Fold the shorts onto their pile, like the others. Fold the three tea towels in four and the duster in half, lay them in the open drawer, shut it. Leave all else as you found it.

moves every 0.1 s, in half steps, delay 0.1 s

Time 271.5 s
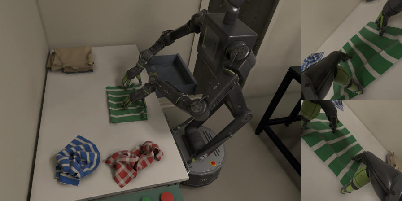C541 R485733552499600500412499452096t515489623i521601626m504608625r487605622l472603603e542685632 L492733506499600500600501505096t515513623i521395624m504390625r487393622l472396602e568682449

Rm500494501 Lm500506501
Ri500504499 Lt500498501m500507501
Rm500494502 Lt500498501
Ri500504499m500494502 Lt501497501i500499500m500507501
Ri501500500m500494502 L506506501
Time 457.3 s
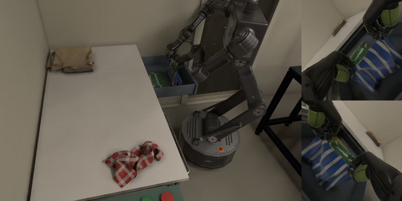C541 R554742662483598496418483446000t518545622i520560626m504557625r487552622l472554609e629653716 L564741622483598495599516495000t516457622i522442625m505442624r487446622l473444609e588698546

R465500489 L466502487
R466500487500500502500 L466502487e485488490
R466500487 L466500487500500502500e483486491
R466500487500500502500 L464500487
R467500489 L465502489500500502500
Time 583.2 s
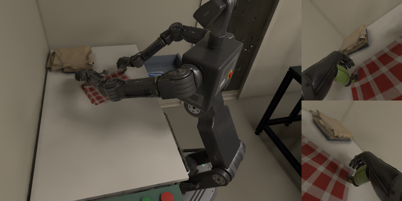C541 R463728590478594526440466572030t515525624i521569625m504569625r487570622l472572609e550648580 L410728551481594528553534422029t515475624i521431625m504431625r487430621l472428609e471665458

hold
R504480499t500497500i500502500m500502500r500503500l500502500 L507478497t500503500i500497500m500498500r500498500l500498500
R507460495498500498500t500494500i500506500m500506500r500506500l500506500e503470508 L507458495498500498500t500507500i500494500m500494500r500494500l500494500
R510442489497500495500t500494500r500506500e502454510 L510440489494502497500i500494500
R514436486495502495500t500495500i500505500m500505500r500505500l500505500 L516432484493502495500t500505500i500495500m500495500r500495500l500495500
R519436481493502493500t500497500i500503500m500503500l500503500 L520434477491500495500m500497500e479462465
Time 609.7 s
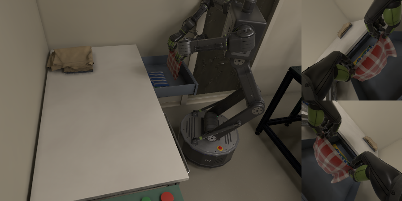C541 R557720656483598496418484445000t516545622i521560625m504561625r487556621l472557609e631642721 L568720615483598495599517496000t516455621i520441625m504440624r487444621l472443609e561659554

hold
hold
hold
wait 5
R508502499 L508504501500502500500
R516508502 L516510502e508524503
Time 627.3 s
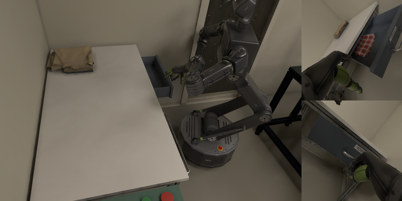C541 R559779638445582483421442480003t515538624i521556625m503556626r487556622l472558609e627707707 L555733575480598494593517468096t515511623i521398625m504395625r488395622l472397603e569682495

R442498483e464506481
R444498484m501503500
R444496484
R447496486m501502500
R452498485
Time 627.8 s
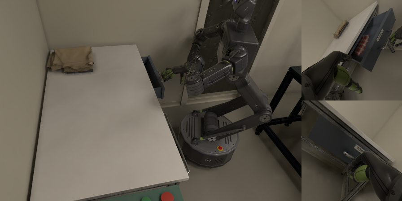C541 R542779634445582483421442480003t515538624i521556625m504556625r487556622l472558609e616710701 L555733575480598494593517468096t515511623i521398625m504395625r488395622l472397603e569682495

R455498487
R459498488m499503501e471498480
R463498489
R467498489
R471498492m500503502
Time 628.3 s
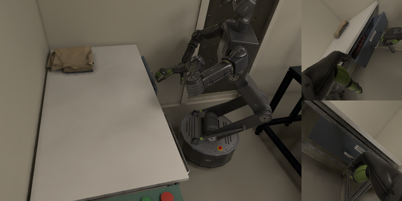C541 R531779631445582483421442480003t515538624i521556625m504556625r487556622l472558609e610710696 L555733575480598494593517468096t515511623i521398625m504395625r488395622l472397603e569682495

R473498494
R479498495
R482498495m500501501
R490498497
Rm500501500
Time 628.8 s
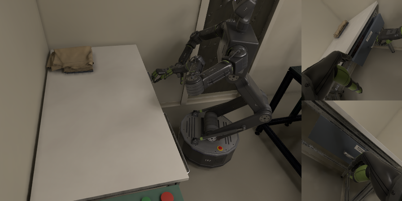C541 R524779629445582483421442480003t515538624i521556625m504557626r487556622l472558609e607711692 L555733575480598494593517468096t515511623i521398625m504395625r488395622l472397603e569682495

hold
Rm500501500
hold
R496498497m500501500
R492498497
R488498496
R486498496
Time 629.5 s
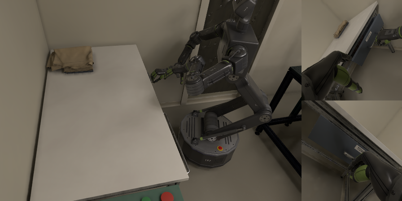C541 R523779629445582483421442480002t515538624i521556625m504555625r487556622l472558609e607711692 L555733575480598494593517468096t515511623i521398625m504395625r488395622l472397603e569682495

R488498496
R488498496
R488498496
R488498496
R490498497m499503501
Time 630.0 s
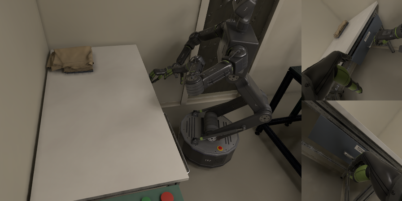C541 R519779628445582483421442480002t515538624i521556625m504555625r487556622l472558609e605711690 L555733575480598494593517468096t515511623i521398625m504395625r488395622l472397603e569682495

R490498497e487494494
R488498496
R488498498m500503501
R488498498
R488498498
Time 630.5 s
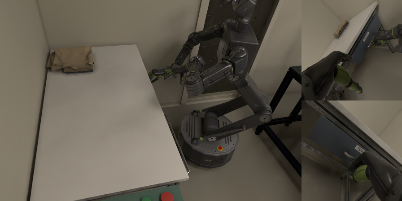C541 R517779627445582483421442480002t515538624i521556625m504555625r487556622l472558609e603711688 L555733575480598494593517468096t515511623i521398625m504395625r488395622l472397603e569682495

R488496496
R484498496
R502500500m500507502
Rm500510504
Rm500508503
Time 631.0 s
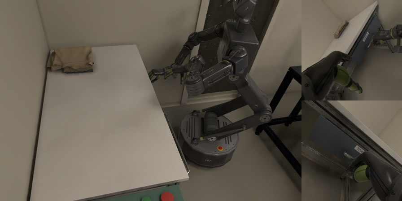C541 R516779627444581483421442481002t515538624i521556625m504555625r487556622l472558609e602711687 L555733575480598494593517468096t515511623i521398625m504395625r488395622l472397603e569682495

hold
hold
hold
R508496501m500506501r500501500l500501500
R519496505t500498500i500502500m500508501r500502500l500502500
R533498509
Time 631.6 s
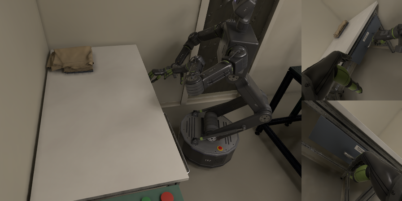C541 R517778627445582483421442480005t515538624i521556625m504560626r487556622l472558609e603711688 L555733575480598494593517468096t515511623i521398625m504395625r488395622l472397603e569682495

R545496511502500498500t500497500i500503500m500500499r500503500l500503500
R549496511m500497499
R547494513t500493500i500507500m500502499r500507500l500507500e520490527
R545492513500500498500t500493500i500507500m500504499r500507500l500507500e518486527
R543488512501500496500e520486527
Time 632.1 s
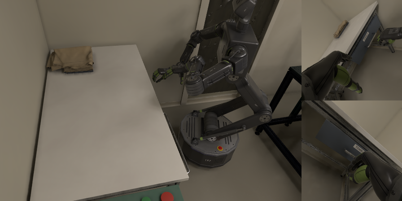C541 R529777630445582484420443480014t515532624i521561625m504562625r487562622l472564610e609710695 L555733575480598494593517468096t515511623i521398625m504395625r488395622l472397603e569682495

R545486513t500490500i500510500m500509500r500510500l500509500e522486528
R542482514501500496500t500494500i500506500m500505500r500505500l500505500
R542480514t500487500i500513500m500513500r500512500l501513500
R543478512501502496500t500495500i500504500m500504500r500504500l500505500
R543478512499502496500t500485500i500514500m500515500r500514500l500514500
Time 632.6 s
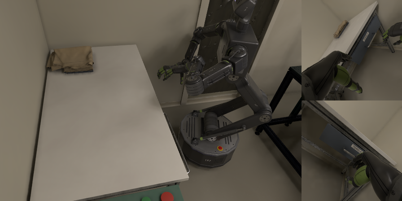C541 R541773634448584485418446480039t515520624i521574625m504574625r487574622l472577610e615706702 L555733575480598494593517468096t515511623i521398625m504395625r488395622l472397603e569682495

R539476512499500496500t500496500i500504500m500504500r500504500l500504499
R539476512501500496500t500486500i500514500m500514500r500515500l500512498
R541476512501502496500t500497500i500503500m500503500r500503500l501502499e519478521
R541474512499504496500t500486500i500514500m500514500r500514500l500513496
R537472511t500494500i500505500m500504500r500504500l501501500
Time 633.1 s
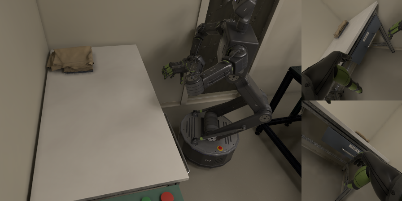C541 R552767638451586486416449482065t515507625i521587625m504587625r487587622l472589609e621701709 L555733575480598494593517468096t515511623i521398625m504395625r488395622l472397603e569682495

R529480510500502498500t500485499i500514500m500515500r500515500l500510496
R521486507500502498500t500486498i500513499m500514500r501511500l500510495
R512490504l500509496
Rr500506499l499507496
Rl499504498
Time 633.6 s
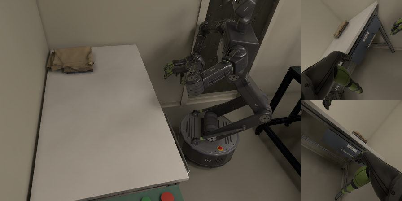C541 R558763640453587486415451483096t515488623i521604625m504606626r488604622l473602604e626697713 L555733575480598494593517468096t515511623i521398625m504395625r488395622l472397603e569682495

hold
Rr500501500
hold
hold
hold
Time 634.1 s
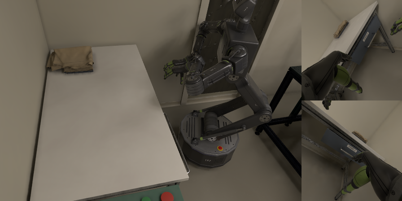C541 R557763640453587486415451483096t515487623i521604625m504607625r487607622l472605602e626697713 L555733575480598494593517468096t515511623i521398625m504395625r488395622l472397603e569682495

hold
hold
hold
hold
hold
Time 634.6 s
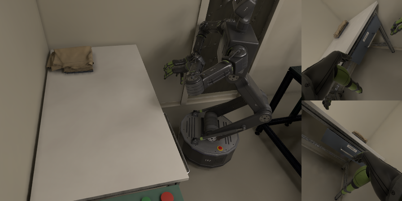C541 R557763640452587486415451483096t515487623i521604625m504607625r487607622l472605602e626697713 L555733575480598494593517468096t515511623i521398625m504395625r488395622l472397603e569682495

done
